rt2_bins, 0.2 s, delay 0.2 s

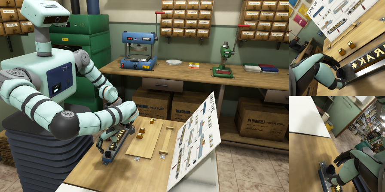R 378 -132 55, 0 0 -100, -88 -48 0, 37, tips 13 15 104, 20 65 105, 5 64 105. L 373 124 45, 0 0 -100, -96 -29 0, 37, tips 13 -14 104, 20 -64 105, 5 -64 105. Base. Camera 705 -784 631, -23 89 -40, 97 25 1

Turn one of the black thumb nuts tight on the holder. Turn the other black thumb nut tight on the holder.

0 127 127 127 128 128 128 136 128 128 128 128 128 128 128 128 128 128 128 127 128 128 128 139 128 128 128 128 128 128 128 128 128 128 128 128
